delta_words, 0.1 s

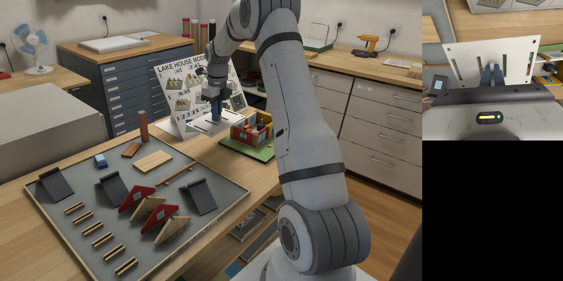R 22 454 908, 0 100 0, 66 1 75, 7. Base. Camera 585, 0 52 85, 100 -1 0

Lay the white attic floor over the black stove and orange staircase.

R right 53 up 6 away 27 tipaway 0 close 7
